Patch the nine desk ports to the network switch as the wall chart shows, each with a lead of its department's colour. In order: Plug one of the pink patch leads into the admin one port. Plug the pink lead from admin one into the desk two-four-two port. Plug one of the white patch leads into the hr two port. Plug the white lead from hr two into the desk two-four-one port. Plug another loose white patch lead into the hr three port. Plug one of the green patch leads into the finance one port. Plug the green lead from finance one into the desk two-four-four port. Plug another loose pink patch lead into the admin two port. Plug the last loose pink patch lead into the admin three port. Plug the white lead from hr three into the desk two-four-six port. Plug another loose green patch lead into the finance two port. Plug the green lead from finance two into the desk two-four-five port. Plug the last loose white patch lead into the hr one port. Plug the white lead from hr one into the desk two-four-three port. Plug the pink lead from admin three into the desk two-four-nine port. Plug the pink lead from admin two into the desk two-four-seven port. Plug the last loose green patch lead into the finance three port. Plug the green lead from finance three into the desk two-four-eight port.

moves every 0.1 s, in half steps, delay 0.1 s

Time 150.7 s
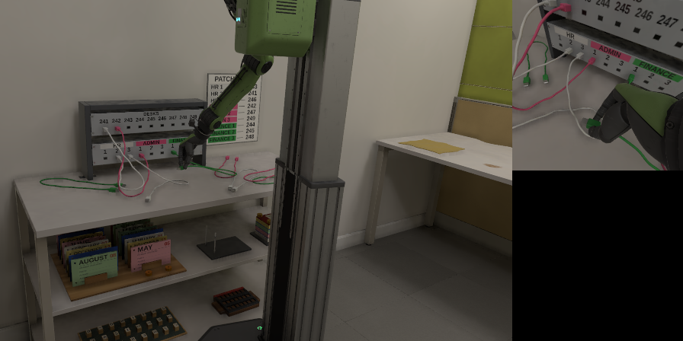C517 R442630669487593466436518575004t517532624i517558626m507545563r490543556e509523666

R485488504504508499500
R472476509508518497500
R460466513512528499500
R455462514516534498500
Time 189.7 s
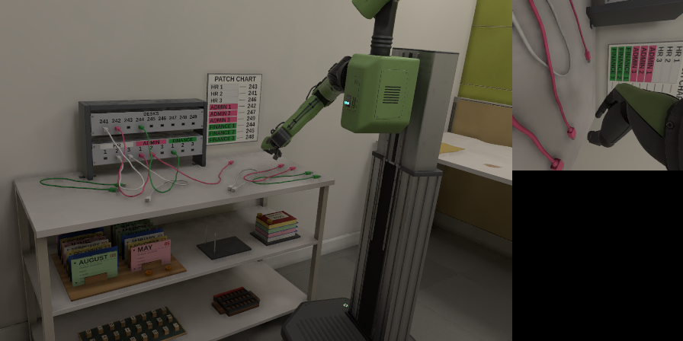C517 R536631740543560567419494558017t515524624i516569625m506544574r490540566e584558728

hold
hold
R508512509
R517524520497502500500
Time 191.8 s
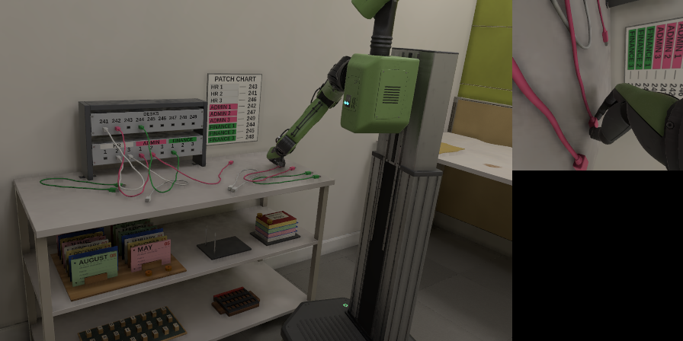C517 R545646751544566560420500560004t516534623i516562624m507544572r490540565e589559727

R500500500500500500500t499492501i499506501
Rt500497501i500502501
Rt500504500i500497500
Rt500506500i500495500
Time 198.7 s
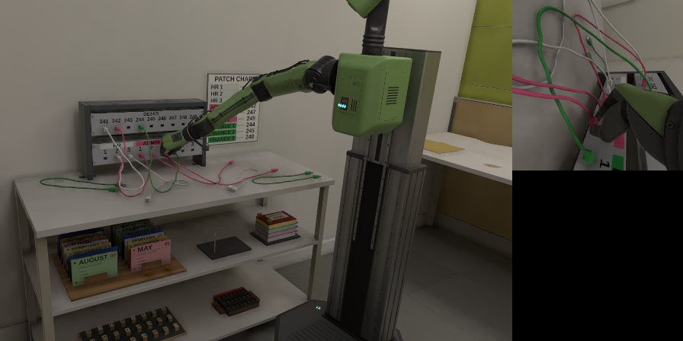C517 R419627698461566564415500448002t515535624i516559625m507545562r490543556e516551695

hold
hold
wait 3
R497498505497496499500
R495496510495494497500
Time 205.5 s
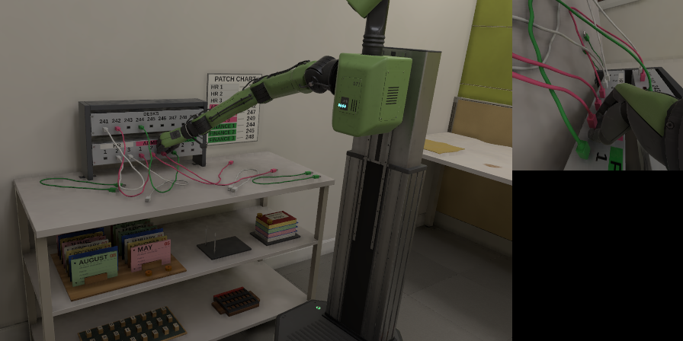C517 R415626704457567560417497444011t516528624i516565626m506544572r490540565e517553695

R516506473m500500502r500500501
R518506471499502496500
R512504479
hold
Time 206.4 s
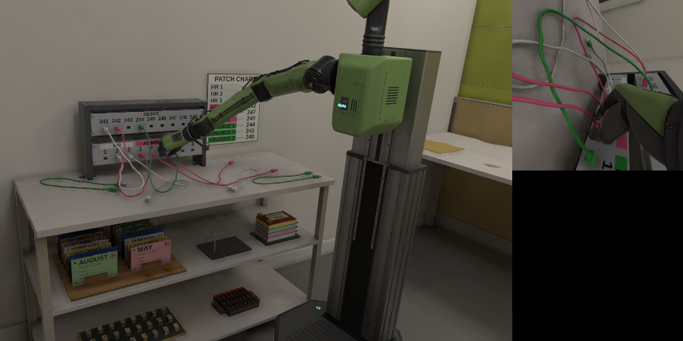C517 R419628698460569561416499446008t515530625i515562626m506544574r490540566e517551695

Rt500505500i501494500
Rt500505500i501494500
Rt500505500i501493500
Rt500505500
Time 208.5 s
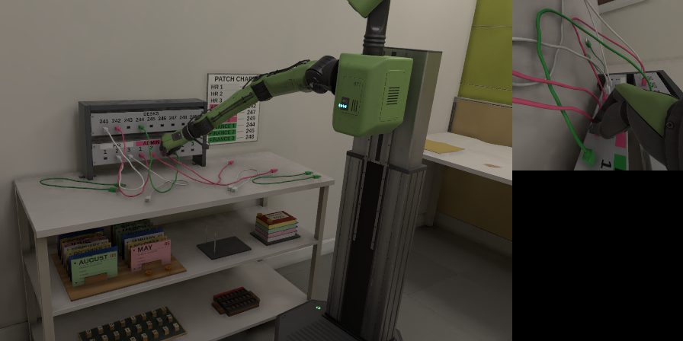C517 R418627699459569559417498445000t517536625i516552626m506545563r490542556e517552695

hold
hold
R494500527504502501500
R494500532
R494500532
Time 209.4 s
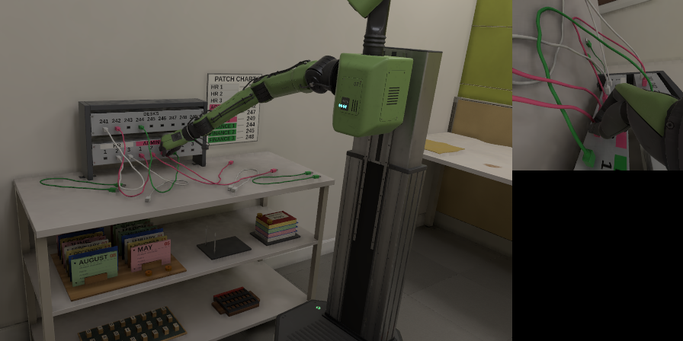C517 R418628699458569559417498444000t518536625i516552626m506545563r490543556e517553695

R508500493t497496499i499511500m500499508r500498508
R507498496500502500500t498490500i498513500m500500507r500498508
R504496494t499487500i498512499m500500503
R500498494t500492500m500500502r500500503
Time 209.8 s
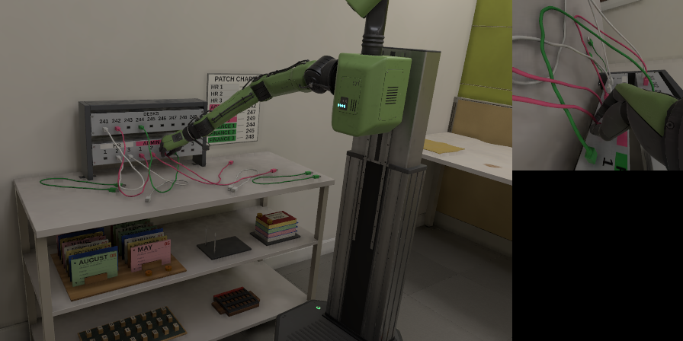C517 R419628699460568561416499446003t515534624i516561626m506544570r490540563e517551696

Ri500502500m500500502
R500500500t500497500i500503500
R503488497501502497500m500500502
R509478489503504497500
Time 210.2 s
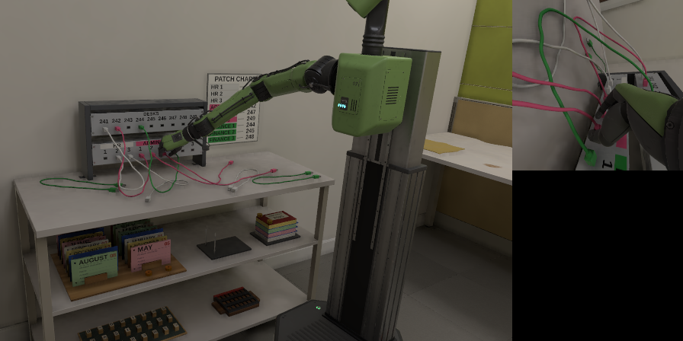C517 R419628698460568561416499446015t515526624i515568625m507544573r490540566e517551695

R514474485508510497500m500499501
R522476484513514500500
R527480487516516505500
R521488493512512504500e478470484
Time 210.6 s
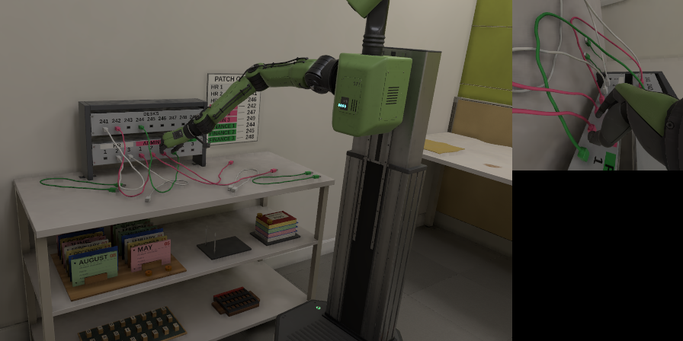C517 R422622695465564569412503452017t515524624i515570625m507543574r490540566e509537693

Re486482490
hold
hold
hold
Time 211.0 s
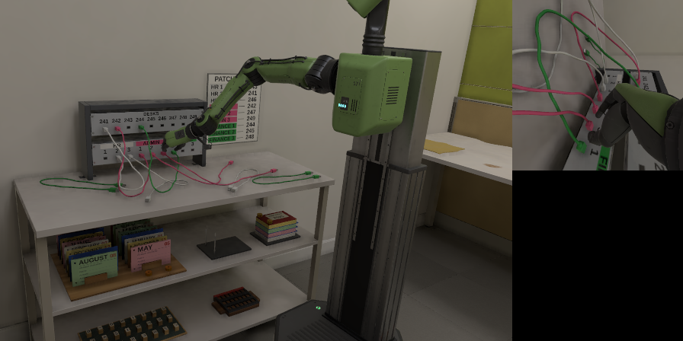C517 R424621695467561572410503456017t515524624i515570625m507543574r490540566e507535692

R493504498497496497500
R491504499495494497500e506508504
R508496497505504503500e506506506
R535486499518516511500e499498498
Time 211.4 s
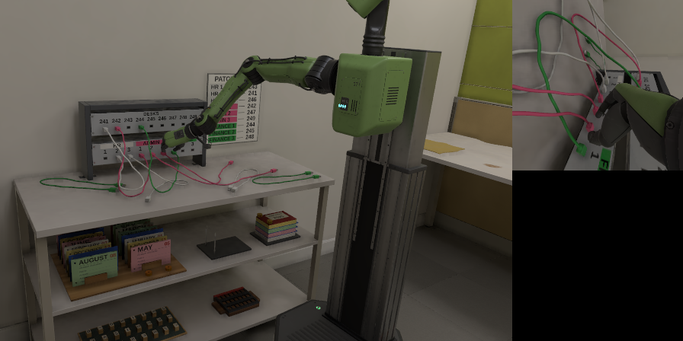C517 R423622695466562570411503454017t515524624i515570625m507543574r490540566e508536692

R561484499523524513500e489488491
R577492496515526514500e497494497
R571512472489522510500
R558534445461514509500
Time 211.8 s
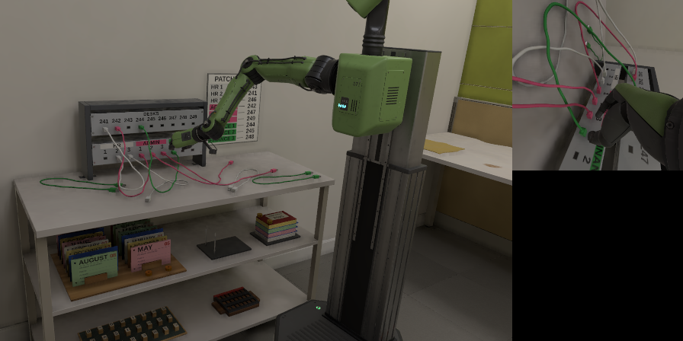C517 R434619695473551582405501468017t515524624i515570625m507543574r490540566e506534690

R548542429447510505500
R544542422446510501500
R545536420444512502500e523522518
R546530422443512500500e503502501
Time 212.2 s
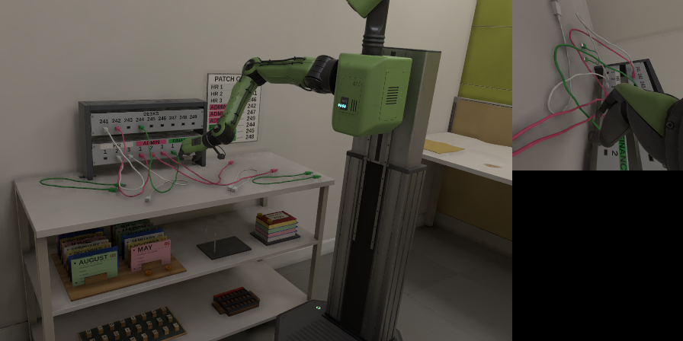C517 R445628681477574564403488479017t515524624i515570625m507543574r490540566e509537693

R545524420445512499500e484482489
R547520419446514497500e489488491
R551516420448516494500e497496497
R552512422447516492500e511510509
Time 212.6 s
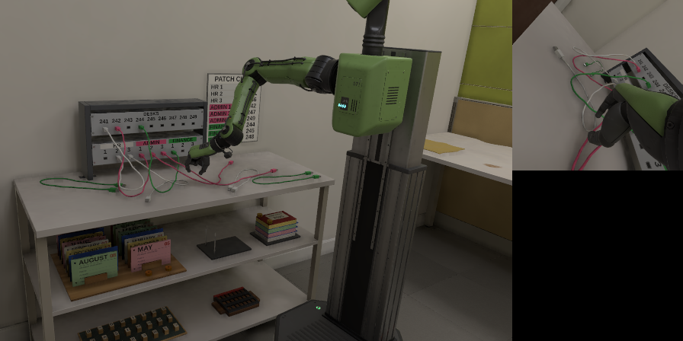C517 R455634662482593532402483494017t515524624i515570625m507543574r490540566e508536692

R552506422446518490500e514510510
R550500422448518490500
R546496430454518490500
R540494443461516490500
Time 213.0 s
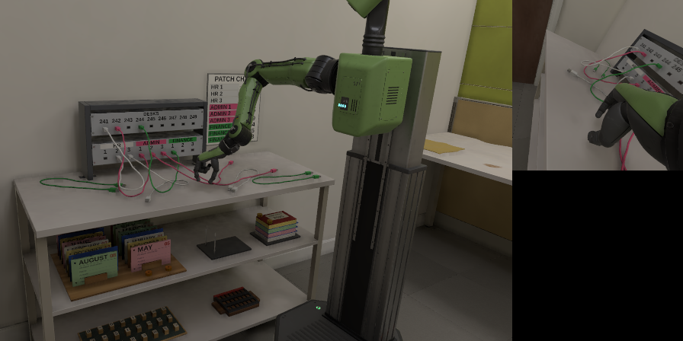C517 R466635644489599496401490513017t515524624i515570625m507543574r490540566e511538694

R532494456470512491500
R523496467479508492500
R511498482488504496500
hold
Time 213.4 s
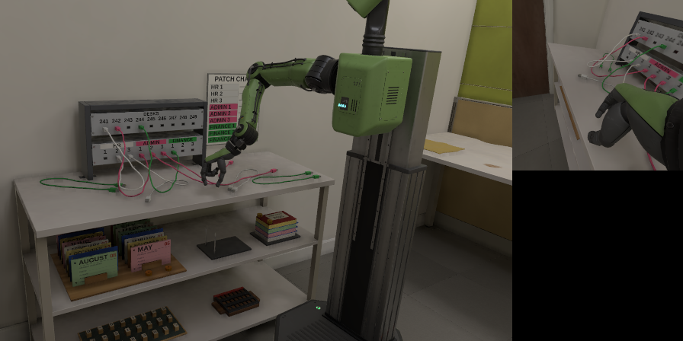C517 R474634633494596473403501524017t515524624i515570625m507543574r490540566e512540695

R502500499
hold
R500498500
R500492500e500494500
R500482500e503486503
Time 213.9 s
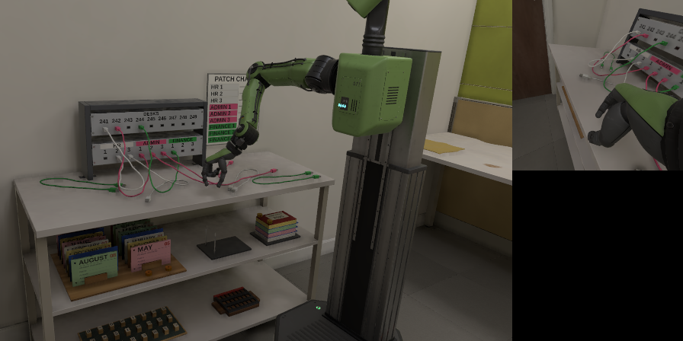C517 R474634633495596472403502524017t515524624i515570625m507543574r490540566e512539695

R500478500e503482503
R500484500e503486501
Re500496500
R500500500
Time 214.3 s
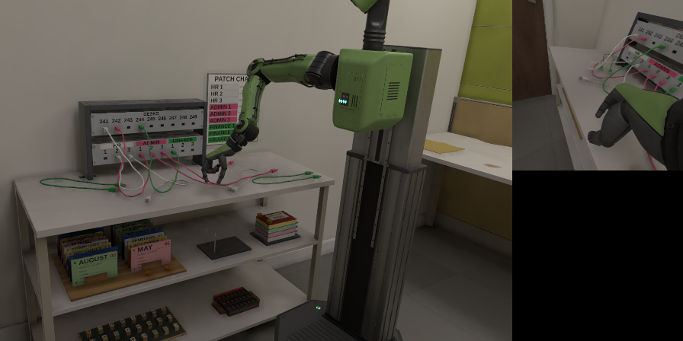C517 R474630633495596472403501524017t515524624i515570625m507543574r490540566e513536695

hold
hold
hold
B505500498
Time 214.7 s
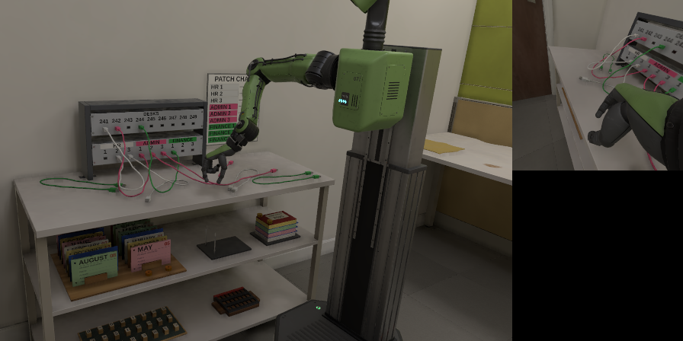C517 R474630633495596472403502524017t515524624i515570625m507543574r490540566e512536695

B515500495
B529500490
B541500487
B551499483
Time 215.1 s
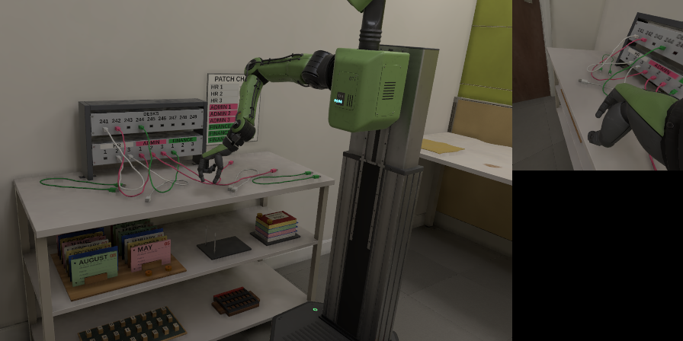C517 R467630630494596472404501526017t515524624i515570625m507543574r490540566e506536691

B558499480
B564499479
B566499479
B565499477
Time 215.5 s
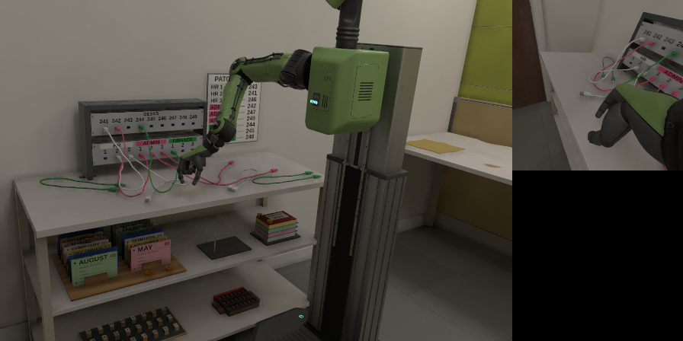C517 R450630624492596473405501531017t515524624i515570625m507543574r490540566e495536684

B561499478
B554499480
B545499483
B535499488
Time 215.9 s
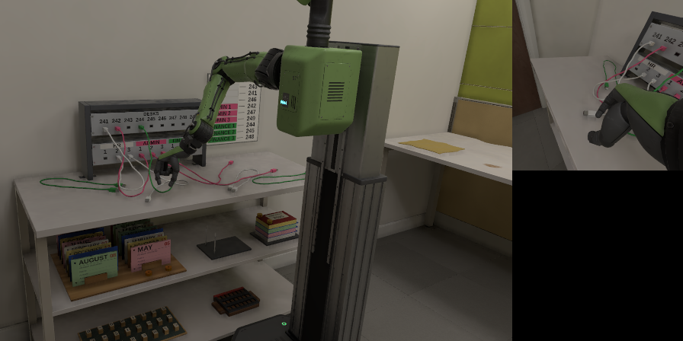C517 R431630618491596473407502537017t515524624i515570625m507543574r490540566e480536675

B522500493
B509500498
hold
hold
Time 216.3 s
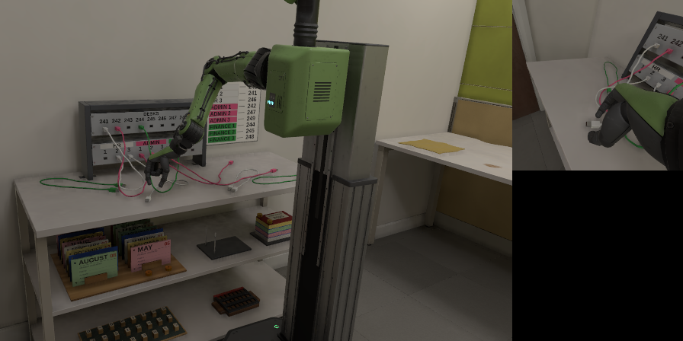C517 R425630616491596473408502539017t515524624i515570625m507543574r490540566e473536672

hold
hold
hold
hold
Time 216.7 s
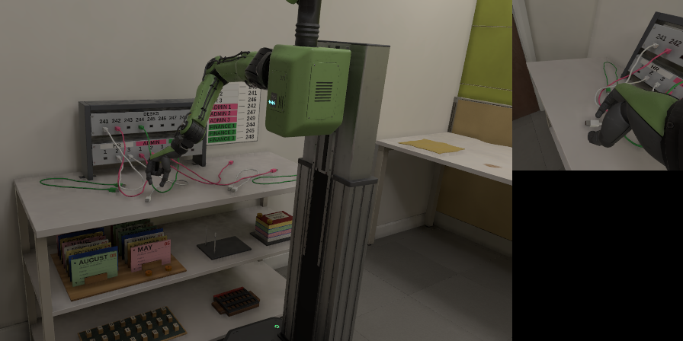C517 R425630617490596473408502539017t515524624i515570625m507543574r490540566e473536672

hold
R496510509499500498500
R491520518496500497500
R489522517494498497500
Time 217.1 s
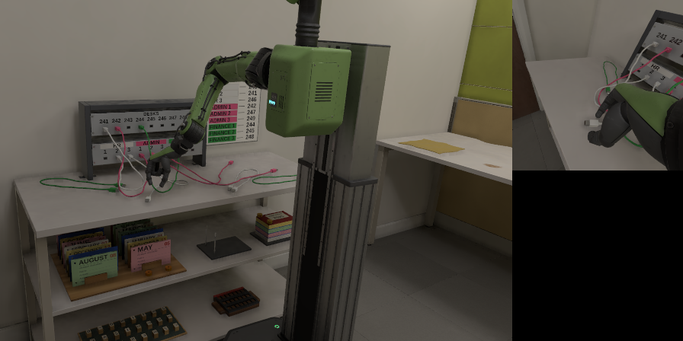C517 R425632618491596473408502539017t515524624i515570625m507543574r490540566e474536672

R488520511492496497500
R489514506492494497500
R492510502495496498500
R496504500497498499500
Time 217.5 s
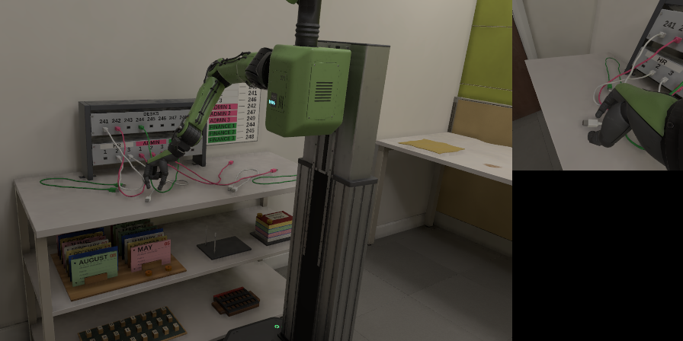C517 R423635620494594467407507536017t515524624i515570625m507543574r490540566e476538673

R498502501
hold
hold
hold
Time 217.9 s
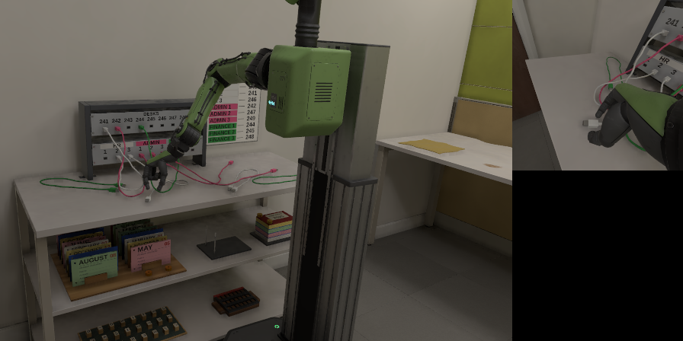C517 R422636620494594467407507535017t515524624i515570625m507543574r490540566e475538673

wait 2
R491508505495494503500
R482518509488488504500i500501500
R479528516485486506500t500505499i500496499r500500499
R481532515484488508500t500501500i500498500r500499500
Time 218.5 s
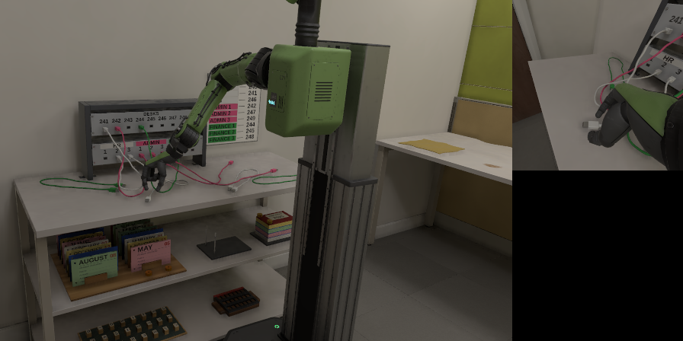C517 R421637621495593463405507531017t515524624i515570625m507543574r490540566e480542674

R486532507488492511500t501506499i501495499r500500499
R496528500492496511500t500500501i500500501r500500501
R500522496495498507500t500505499i500496499r500500499
R501516493497500506500t500498501i499501501r500500501
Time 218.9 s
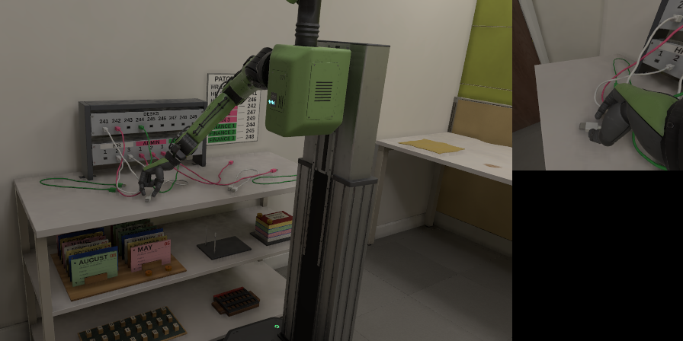C517 R418644623491588454403503524011t515529624i516566625m507543574r490540566e491555674

R500510496499500503500
hold
hold
hold
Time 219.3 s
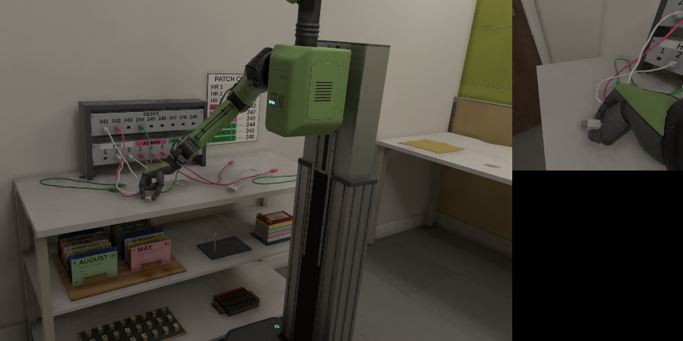C517 R418646622489588453403501524014t515527625i515567626m507543574r490540567e495560673

Rt500506500i501494500
hold
Rt500506500i501494500
Rt500506500i500494500
Rt500502499i500498499
